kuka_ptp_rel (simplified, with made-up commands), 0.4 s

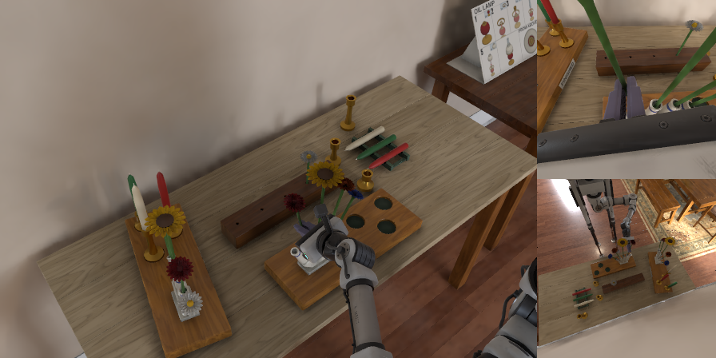R joints -95 86 91 131 133 42 -63, 751 156 224, 87 -10 -49, 2 -97 24, 5. Torso joints 628. Base. Camera 166 688 1202, 56 -42 -72, -61 -80 -1

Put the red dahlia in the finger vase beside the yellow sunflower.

PTP_REL {A1 0.40, A2 -4.97, A3 3.81, A4 0.12, A5 6.64, A6 0.80, A7 -0.50}
GRIP(5.7)
